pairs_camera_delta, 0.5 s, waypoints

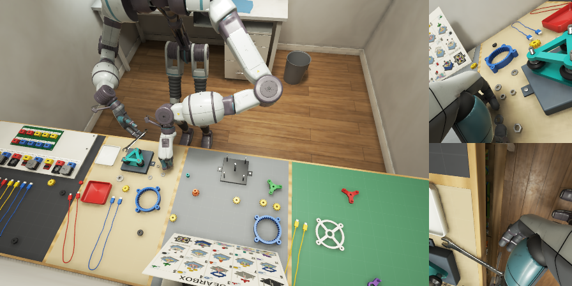R -419 -65 1212, 79 53 -30, 0 49 87, 84, tips 21 6 153, 30 110 154, 6 110 155. L -223 86 1113, 5 51 86, 1 -86 51, 18, tips 24 -31 133, 25 -85 135, 9 -54 93. Base. Camera 984, -4 -52 -85

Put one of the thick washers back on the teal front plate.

R: position x=+0 y=+0 z=+0 grip=+1 thumb thumb_x=+0 thumb_y=+0 thumb_z=+0 index index_x=+0 index_y=+0 index_z=+0 middle middle_x=+0 middle_y=+0 middle_z=+0 | L: position x=+0 y=+0 z=+0 rotation rx=+0.2 ry=+0.1 rz=+0.0 grip=-7 thumb thumb_x=+0 thumb_y=-5 thumb_z=+0 index index_x=+0 index_y=+5 index_z=+1 middle middle_x=+0 middle_y=+0 middle_z=+0 | base forward=+0 left=+0 turn_left=+0.0
